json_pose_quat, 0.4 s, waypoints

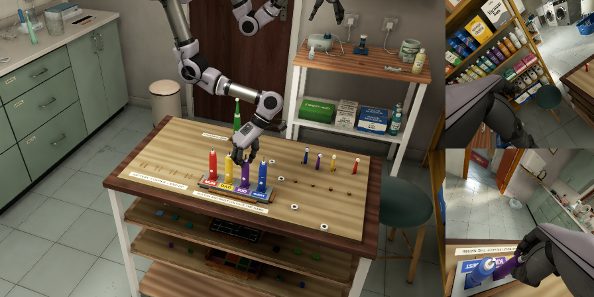R 390 -381 145, 1 0 -100, -63 -78 0, 18, tips 14 30 124, 22 63 125, 5 63 125, -12 43 56, -28 40 50. L 520 279 461, 0 0 -100, -100 0 0, 96, tips 15 12 123, 26 -105 124, 5 -106 125, -16 -106 122, -40 -102 103. Base. Camera 679 -1402 953, -28 77 -58, 94 35 0
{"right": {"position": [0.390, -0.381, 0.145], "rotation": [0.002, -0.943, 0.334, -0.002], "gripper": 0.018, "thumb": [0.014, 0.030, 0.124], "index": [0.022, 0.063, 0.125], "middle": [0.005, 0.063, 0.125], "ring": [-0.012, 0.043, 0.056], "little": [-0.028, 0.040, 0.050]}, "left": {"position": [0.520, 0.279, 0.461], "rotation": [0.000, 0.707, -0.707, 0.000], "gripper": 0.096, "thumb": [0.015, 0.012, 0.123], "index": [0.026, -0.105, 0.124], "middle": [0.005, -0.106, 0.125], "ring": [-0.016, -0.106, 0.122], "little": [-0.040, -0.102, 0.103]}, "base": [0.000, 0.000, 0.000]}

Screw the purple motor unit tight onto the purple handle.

{"right": {"position": [0.390, -0.381, 0.146], "rotation": [0.002, -0.942, 0.335, -0.003], "gripper": 0.023, "thumb": [0.014, 0.028, 0.124], "index": [0.022, 0.065, 0.125], "middle": [0.005, 0.065, 0.125], "little": [-0.027, 0.040, 0.051]}, "left": {"position": [0.520, 0.278, 0.461]}}
